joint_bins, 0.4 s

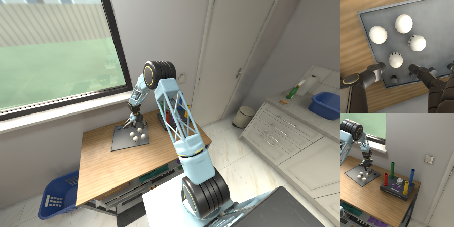R joints 2 50 16 95 -17 35 -41, 772 137 97, 3 5 -100, 45 89 6, 55, tips 0 -40 176, 30 125 157, 0 38 178, -30 124 157. Torso joints 583. Base. Camera 14 168 938, 65 -31 -69, -43 -90 0

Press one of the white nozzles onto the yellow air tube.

127 134 126 127 127 123 128 93 128 128 128 128 128 128 128 128 128 128 128 128 128 128 128 128
